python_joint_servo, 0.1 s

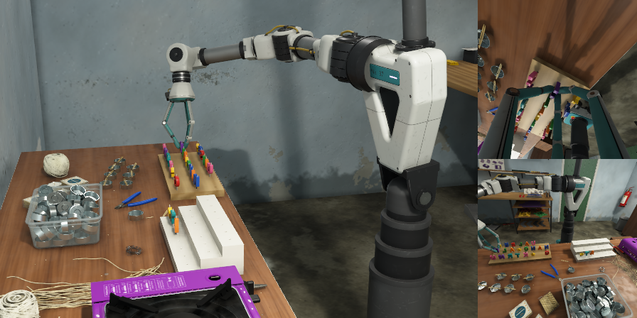R joints 101 95 -107 60 -65 86 -28, 385 -681 54, 9 33 -94, -98 19 -2, 4, tips 0 -15 199, 5 3 199, -4 3 199. Torso joints 253. Base. Camera 894 1190 647, -33 -89 -31, -94 35 0
arm.servo_j([1.771, 1.661, -1.872, 1.042, -1.140, 1.501, -0.481])
arm.gripper.move(0.004)
arm.move_thumb(0.000, -0.015, 0.199)
arm.move_index(0.005, 0.003, 0.199)
arm.move_middle(-0.004, 0.003, 0.199)
torso.move(0.253)
base.move(0.000, 0.000, 0.000)

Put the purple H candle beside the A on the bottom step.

arm.servo_j([1.799, 1.674, -1.799, 1.066, -1.197, 1.575, -0.438])
arm.gripper.move(0.005)
arm.move_thumb(0.000, -0.005, 0.196)
arm.move_index(-0.008, -0.005, 0.193)
arm.move_middle(0.010, -0.006, 0.193)
